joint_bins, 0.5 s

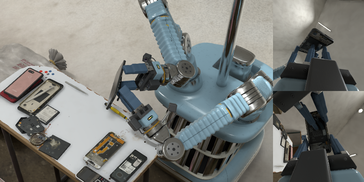R joints -24 25 23 103 -133 91 7, 586 -69 201, 85 -43 30, -15 33 93, 74. L joints -5 47 11 59 98 82 -3, 636 -28 208, -3 -84 54, 27 52 81, 28. Torso joints 203. Camera 1353 566 1192, -55 -42 -73, -62 79 1

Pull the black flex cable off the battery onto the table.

128 128 128 128 128 128 128 175 128 128 128 128 128 128 128 0 128
